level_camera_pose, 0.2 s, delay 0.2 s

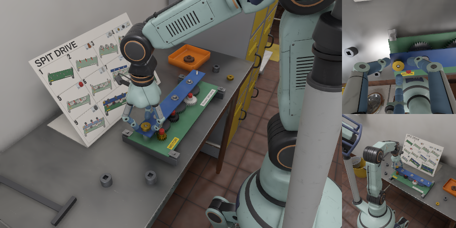R -67 534 557, 1 100 0, 91 -1 41, 43, tips 0 -30 146, 26 14 146, -25 15 146. Base. Camera 1499, 1 67 75, 100 -1 0
R483633389501600500591499541043t500500500i500500500m500500500 B500500500

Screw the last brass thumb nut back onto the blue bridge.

R494629402501600500556499583044t500499500
